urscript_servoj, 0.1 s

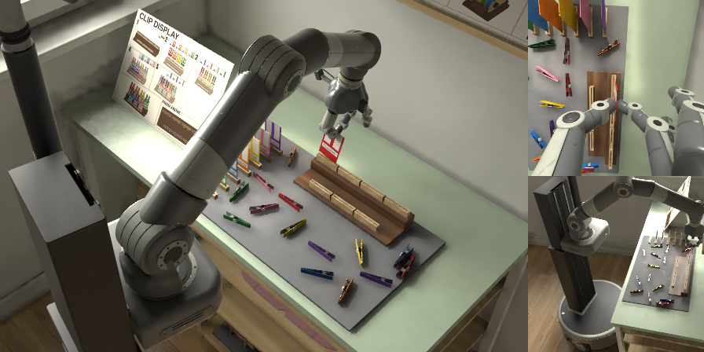R joints -7 45 16 76 -22 70 -12, 679 231 174, -4 16 -99, 98 20 -1, 0, tips 0 -11 175, 30 95 176, 0 9 178, -30 95 177. Torso joints 731. Base. Camera -231 -852 1361, 38 61 -69, 84 -54 0
servoj([-0.1153, 0.7808, 0.2807, 1.3268, -0.3790, 1.2243, -0.2027])
rq_move(255)
set_thumb([0.000, -0.011, 0.175])
set_index([0.030, 0.095, 0.176])
set_middle([0.000, 0.009, 0.178])
set_ring([-0.030, 0.095, 0.177])
set_torso([0.731])
set_base([0.000, 0.000, 0.0000])

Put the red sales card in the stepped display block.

servoj([-0.1110, 0.7827, 0.2788, 1.3389, -0.3753, 1.2030, -0.1998])
set_thumb([0.000, -0.004, 0.173])
set_index([0.030, 0.094, 0.176])
set_middle([0.000, -0.002, 0.173])
set_base([0.000, 0.000, -0.0001])
